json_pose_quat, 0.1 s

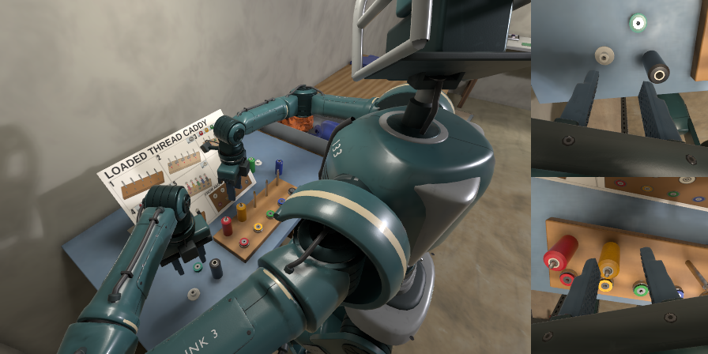R 398 53 126, 0 2 -100, 39 -92 -1, 43. L 325 288 121, 0 0 -100, -32 -95 0, 43. Base. Camera 13 425 656, 44 -60 -67, -81 -59 0
{"right": {"position": [0.398, 0.053, 0.126], "rotation": [0.008, -0.980, -0.198, -0.003], "gripper": 0.043}, "left": {"position": [0.325, 0.288, 0.121], "rotation": [0.001, 0.987, -0.164, 0.000], "gripper": 0.043}, "base": [0.000, 0.000, 0.000]}

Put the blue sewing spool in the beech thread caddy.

{"right": {"position": [0.414, 0.003, 0.120], "rotation": [0.006, -0.981, -0.192, 0.000]}, "left": {"position": [0.320, 0.276, 0.114], "rotation": [0.001, 0.986, -0.168, 0.000]}}
